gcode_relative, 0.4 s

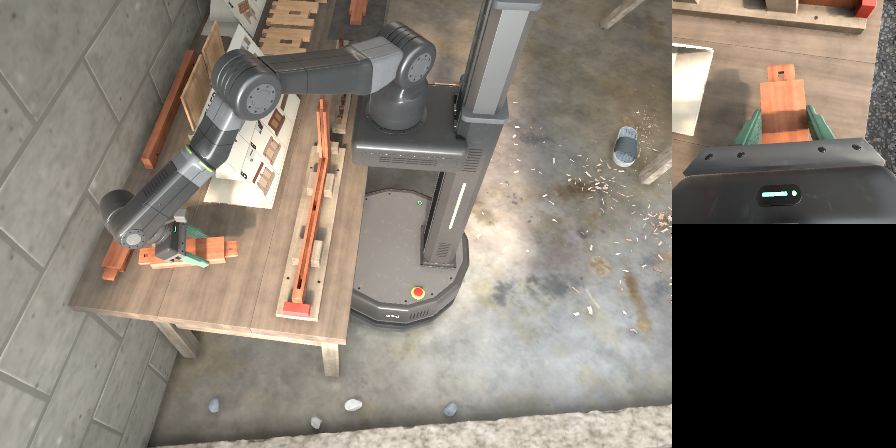R 496 432 852, -51 -15 -84, -23 97 -3, 60. Base. Camera 98 979 1849, 8 -55 -83, -99 -11 -2

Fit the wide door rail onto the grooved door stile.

G91 G1 X-38.5 Y23.5 Z32.9 A-2.4 B-14.9 C-1.8 S49.6
